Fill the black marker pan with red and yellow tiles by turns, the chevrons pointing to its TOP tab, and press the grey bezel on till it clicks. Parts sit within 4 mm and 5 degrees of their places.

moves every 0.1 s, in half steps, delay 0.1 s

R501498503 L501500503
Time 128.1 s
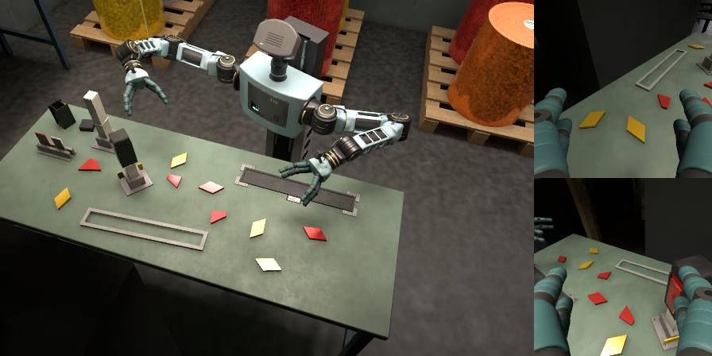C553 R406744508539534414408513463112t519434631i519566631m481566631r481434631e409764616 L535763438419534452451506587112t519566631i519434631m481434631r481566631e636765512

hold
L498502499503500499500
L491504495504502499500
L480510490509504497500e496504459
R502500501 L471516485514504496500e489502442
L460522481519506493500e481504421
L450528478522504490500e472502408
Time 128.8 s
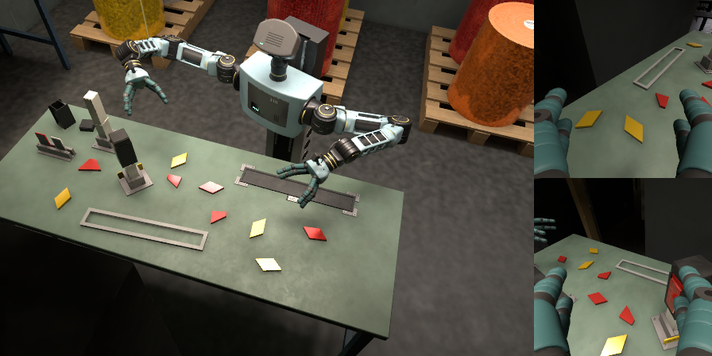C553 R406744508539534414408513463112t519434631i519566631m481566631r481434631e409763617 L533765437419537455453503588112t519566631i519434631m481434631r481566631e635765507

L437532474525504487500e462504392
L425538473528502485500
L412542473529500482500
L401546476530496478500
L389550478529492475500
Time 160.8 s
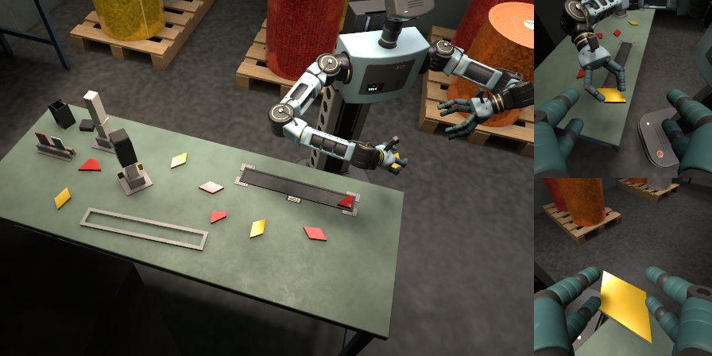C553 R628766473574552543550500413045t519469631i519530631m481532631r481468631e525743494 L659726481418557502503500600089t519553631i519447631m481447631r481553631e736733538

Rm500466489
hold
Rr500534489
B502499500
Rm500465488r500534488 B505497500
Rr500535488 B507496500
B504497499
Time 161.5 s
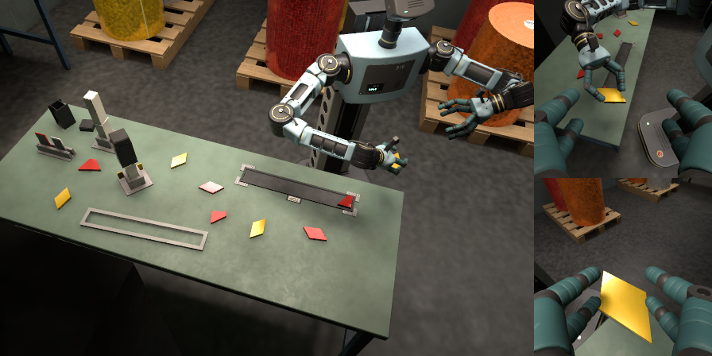C553 R628765473574552543550500413045t519469631i519530631m481532631r481468631e524743493 L659726481418557502503501600089t519553631i519447631m481447631r481553631e736733537

Rm500464488 B502498493
B503496482
Rm500464487r500536487 B505494470
B507491459
Rm500463487 B509489448
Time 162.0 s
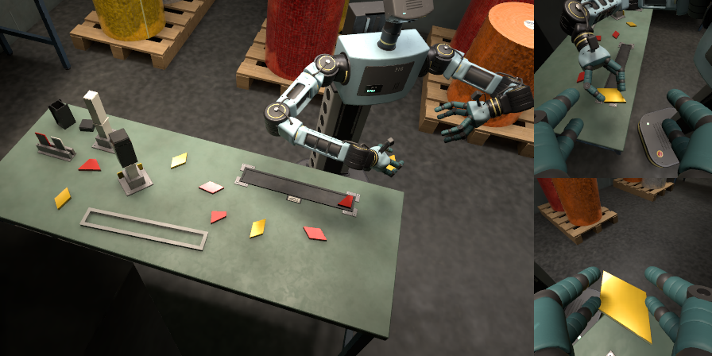C553 R622765470576553539546500411045t519469631i519530631m481532631r481468631e519743495 L654726477418557505507501600089t519553631i519447631m481447631r481553631e732733529

B510487439
Rr500537487 B511486432
Rr500537486 B512484426
Rm500462486 B513483422
Rr500538486 B513482419
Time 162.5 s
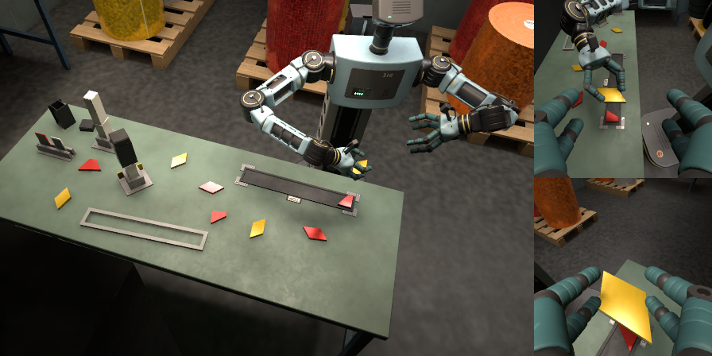C553 R592766465582552521525500403045t519469631i519530631m481532631r481468631e497743512 L624726464422557524529500596089t519553631i519447631m481447631r481553631e713733498

B513482418
B513482418
Rr500538485 B512483421
Rm500461485 B512484426
Rr500539485 B511485432
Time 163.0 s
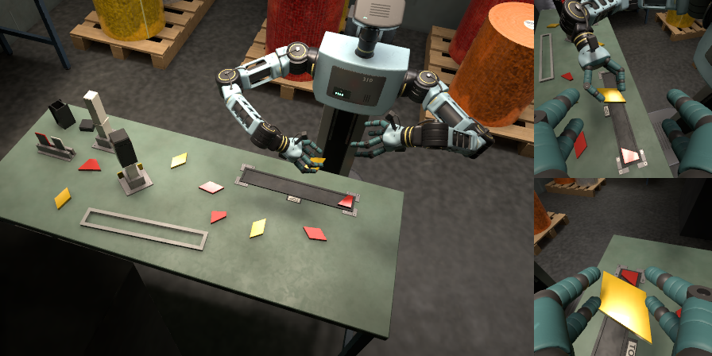C553 R552766469585552497496500400045t519469631i519530631m481532631r481468631e476743542 L583726459432557546556500583089t519553631i519447631m481447631r481553631e678733466

B510487440
B508489448
Rm500460485 B507491458
B505494469
Rr500540485 B503496481
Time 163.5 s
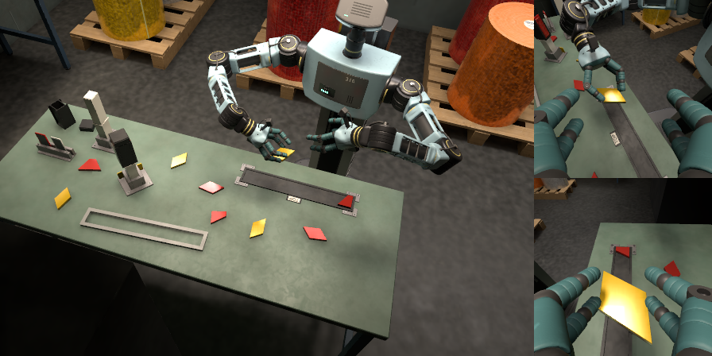C553 R525766479583552479475500403045t519469631i519530631m481532631r481468631e466743566 L553726463443557559572500570089t519553631i519447631m481447631r481553631e648733450

Rm500460484
hold
Rr500540484
hold
hold
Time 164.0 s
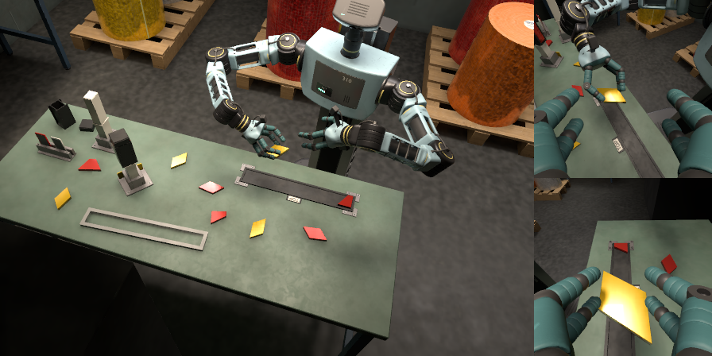C553 R522765481582552476472500404045t519469631i519530631m481532631r481468631e465743570 L549726464445557561574500567089t519553631i519447631m481447631r481553631e643733448

hold
hold
hold
R515508498
R533518494
